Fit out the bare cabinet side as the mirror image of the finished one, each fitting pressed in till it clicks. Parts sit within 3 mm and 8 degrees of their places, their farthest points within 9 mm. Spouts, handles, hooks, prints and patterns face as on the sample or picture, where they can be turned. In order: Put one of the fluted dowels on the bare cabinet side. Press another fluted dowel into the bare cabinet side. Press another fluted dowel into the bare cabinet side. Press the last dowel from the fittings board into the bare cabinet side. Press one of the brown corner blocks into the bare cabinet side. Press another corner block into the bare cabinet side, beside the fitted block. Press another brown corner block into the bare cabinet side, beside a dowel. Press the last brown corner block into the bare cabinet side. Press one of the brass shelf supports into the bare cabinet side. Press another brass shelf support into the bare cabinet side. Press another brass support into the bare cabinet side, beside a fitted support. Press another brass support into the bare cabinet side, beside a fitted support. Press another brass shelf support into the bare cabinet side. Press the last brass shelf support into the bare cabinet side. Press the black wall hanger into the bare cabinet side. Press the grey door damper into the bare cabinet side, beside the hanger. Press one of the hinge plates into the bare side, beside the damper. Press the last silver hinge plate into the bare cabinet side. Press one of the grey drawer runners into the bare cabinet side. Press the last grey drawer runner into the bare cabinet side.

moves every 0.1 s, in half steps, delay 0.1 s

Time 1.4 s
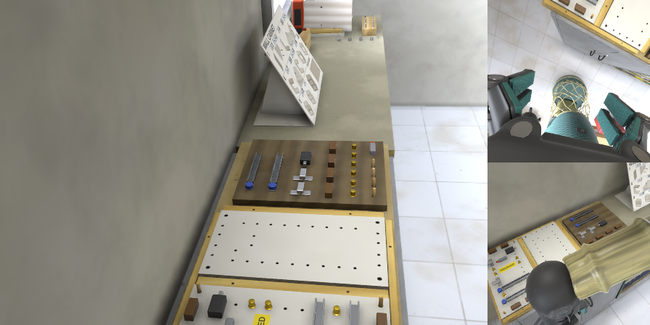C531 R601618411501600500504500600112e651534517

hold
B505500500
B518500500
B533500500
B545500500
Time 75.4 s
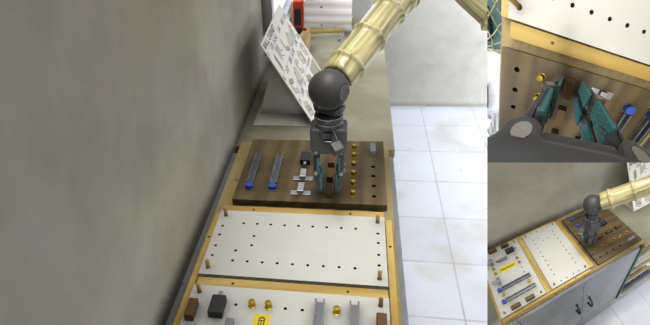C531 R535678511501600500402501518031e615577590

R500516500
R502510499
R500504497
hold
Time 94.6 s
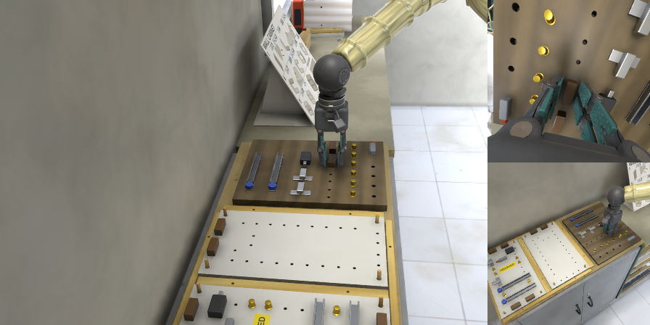C531 R541682545501600500402501518030e635588610

R502500499500500500469
hold
hold
hold
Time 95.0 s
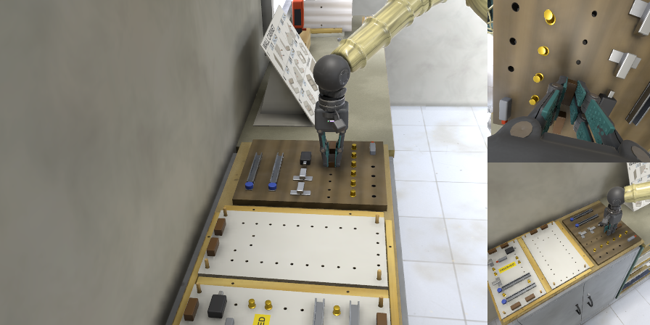C531 R542682545501600500402501518017e635588610

R500498500
R500486500
R502470499e510498503
R502460493
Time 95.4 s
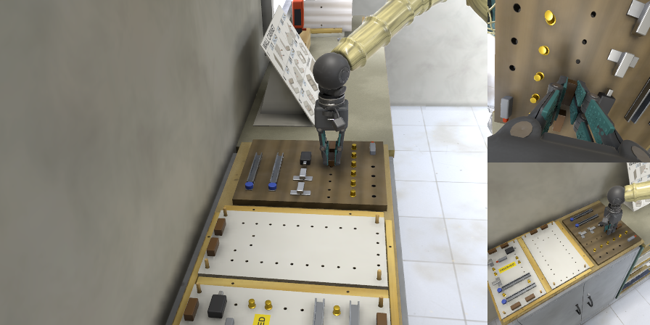C531 R541680545501600500402501518016e635588610

R502458486
R504464465
R506474441
R508484417500500500500e469470465
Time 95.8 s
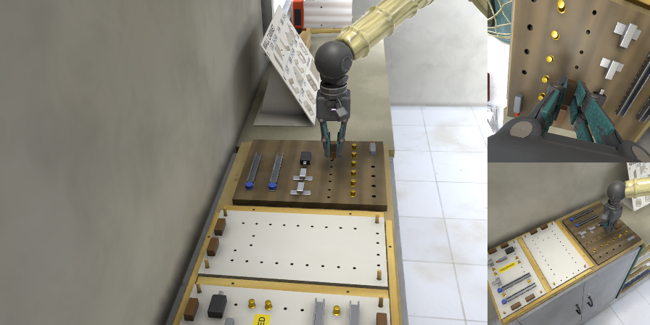C531 R542672540501600500402501518016e636585609

R511492400e459468458
R513498393e453466450
R513498389e451466444
R513500389e452466438
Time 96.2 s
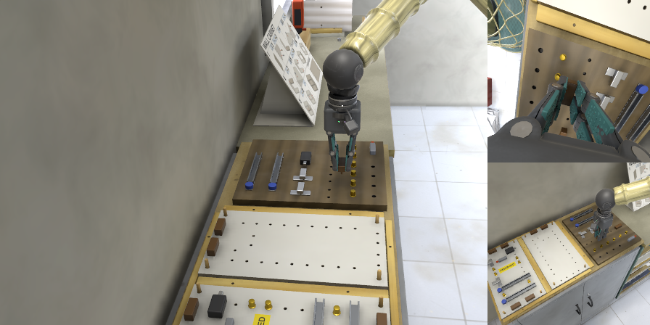C531 R545671518501600500402501518016e627577599

R514500391e453468436
R512500392e451470434
R511498390e452470431
R513500389e454472427
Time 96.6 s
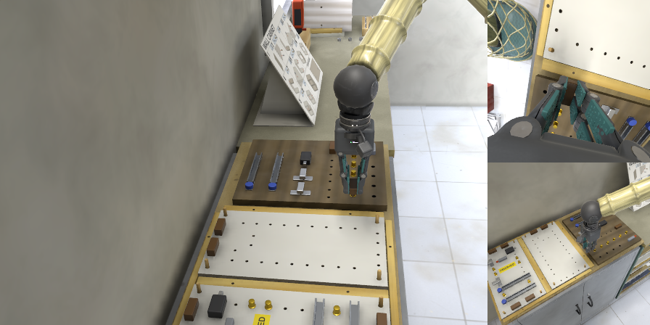C531 R547671494501600501402501518016e616569584

R513500389e456474423
R512502392498500501500e456478420
R512504392e458482419
R511510400
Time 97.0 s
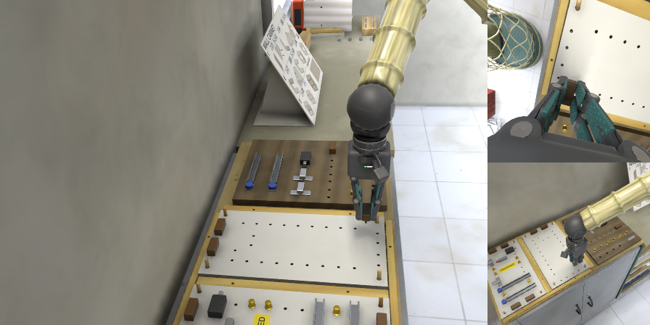C531 R550671471501600501402501518016e606563567

R509514414497500500500
R507518435
R505524456
R502524476
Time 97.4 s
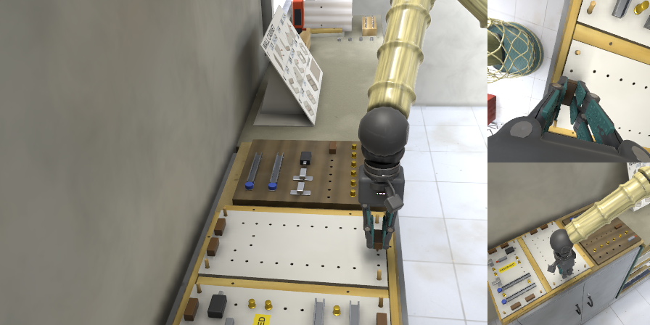C531 R552675454501600500402501518016e598561551

R501522487e486510491
R501512494e490508500
hold
R500500500
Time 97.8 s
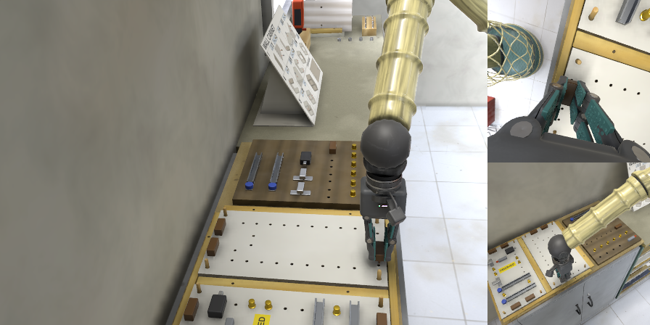C531 R552678451501600499402501518016e595562547

hold
hold
R498504501
R498506501
R499508498
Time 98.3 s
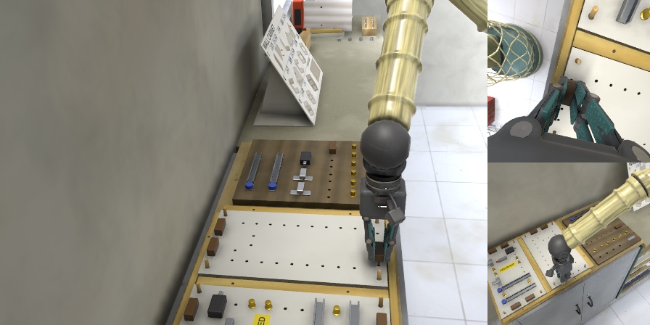C531 R552679451501600500402501518016e595563547

R499508498
R500508500
R502508499
R500514500
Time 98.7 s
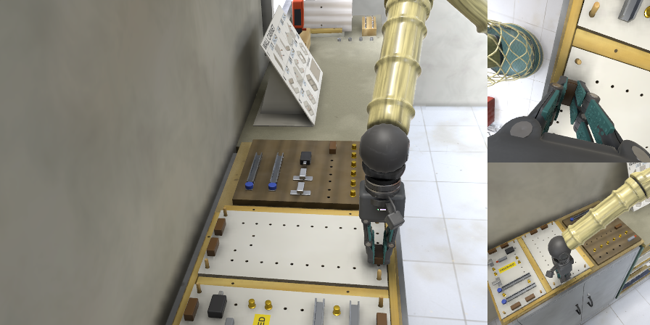C531 R552681451501600500402501518016e594563547

R500520500
R500526500
R500536500
R500538500
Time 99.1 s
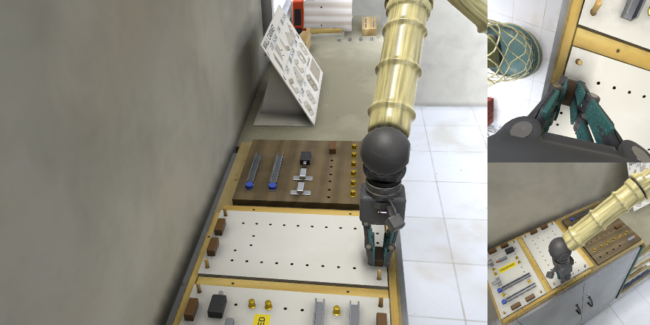C531 R552682451501600500402501518016e594563546

R500538500
R500528500
R500516500e496510505
R500506500e498506507
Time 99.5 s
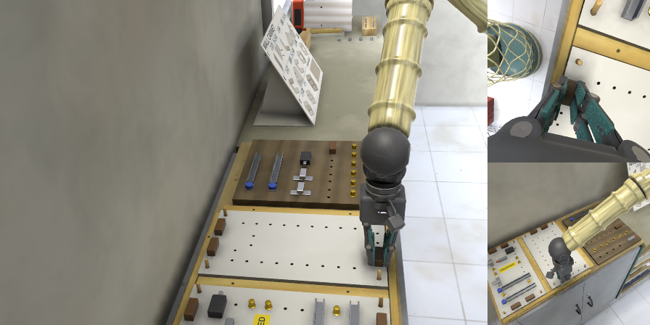C531 R552682451501600500402501519016e594563545

R500498500e501502504
R500494500
hold
hold
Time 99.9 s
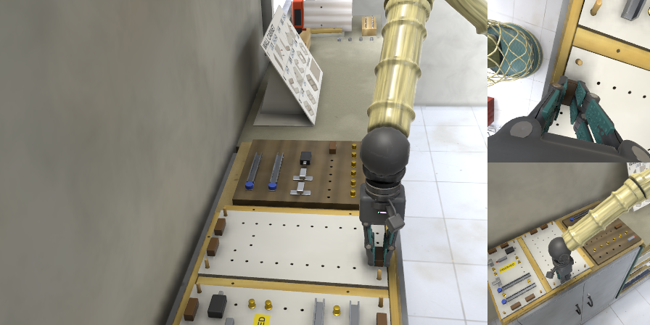C531 R552682451501600500402501518016e594564546

hold
R499496498500500500510
R500496500500500500509
R500498500
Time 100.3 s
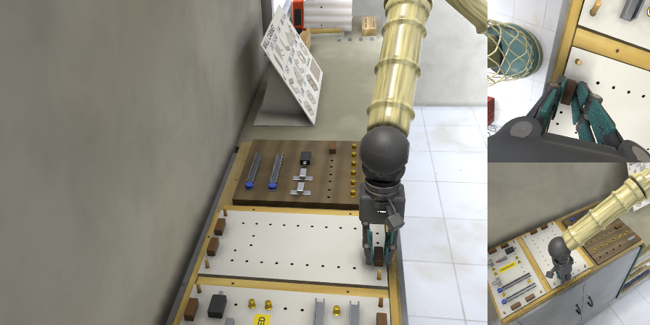C531 R552681451501600500402501518027e594564546

hold
hold
R502490499
R502476499
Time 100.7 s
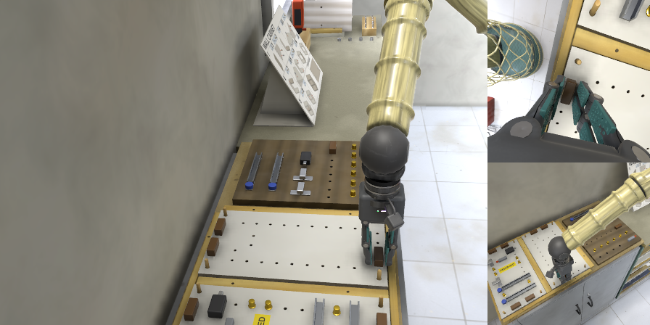C531 R552681451501600500402501518026e594563546

R501466504
R499466513500500500505
R498472531e519498536
R496478552e524504552
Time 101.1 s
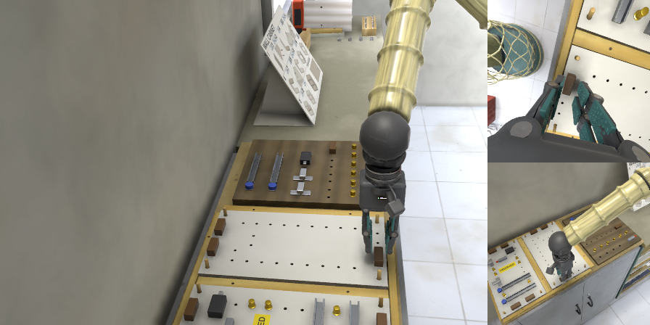C531 R552674453501600500402501518030e597561549

R494488576e530508567
R493494592e537512577
R494498599e541516582
R493500602e542520581
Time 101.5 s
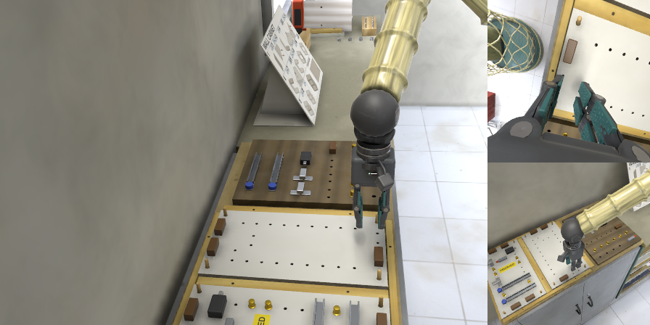C531 R550672471501600499402501518030e604563563

R492500600e544522577
R493500602e545524574
R495500601e548524572
R492500600e548528569
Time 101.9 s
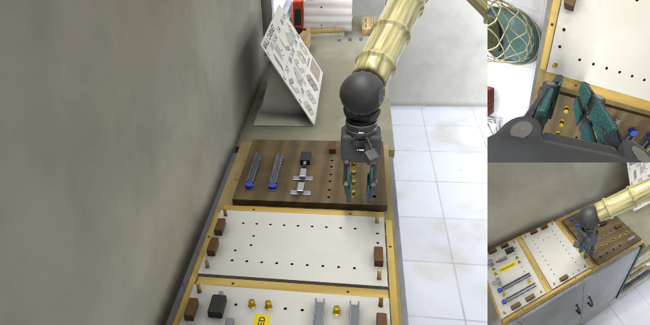C531 R549672493501600499402501518030e614568581

R492500600e549530566
R492498600503500500500e551530562
R493498602e551532559
R495500601e550534555
